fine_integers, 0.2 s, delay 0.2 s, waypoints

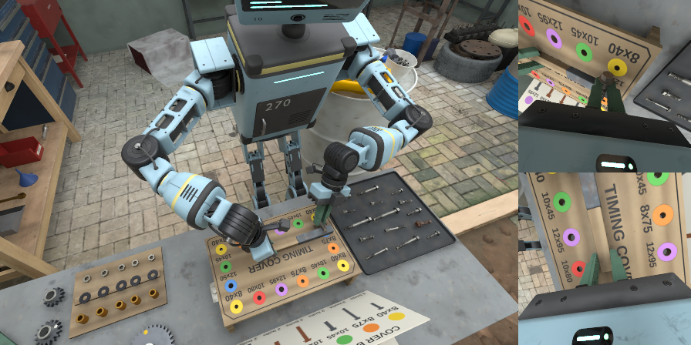R 526 -238 135, 1 38 -92, 100 -1 1, 21. L 497 -69 143, 33 -33 -88, 1 94 -35, 11. Base. Camera 806 -358 838, -61 20 -77, 34 94 -2
52577,-23838,13546,-20159,-20034,-4059,2090,49723,-6868,14290,-668,27612,-4951,1065,0,0,0

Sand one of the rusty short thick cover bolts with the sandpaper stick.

52608,-23884,13469,-20128,-20033,-4081,40,49798,-11776,14004,-703,27707,-4840,0,20,-19,0
